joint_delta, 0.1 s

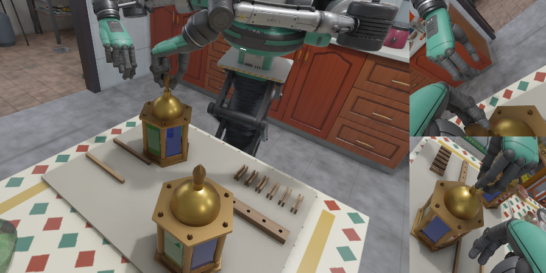R joints 49 71 -30 108 97 -73 -33, 484 -272 220, 5 -1 -100, 49 87 1, 30, tips 15 24 124, 24 69 125, 7 69 125, -10 41 65, -21 39 59. L joints 104 19 -92 82 113 -53 -35, 509 -111 240, 9 -7 -99, 1 100 -7, 9, tips 15 -34 124, 24 -58 125, 6 -59 125, -10 -43 56, -22 -42 51. Torso joints 229. Base. Camera 1015 194 515, -75 -28 -60, -41 91 10

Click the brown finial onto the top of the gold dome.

R500500500500500500500501t500500500i500500500m500500500r500500499l500500500 L498501499502498502500491t501491497i499505499m500504499r500500500l500500500 B500500500
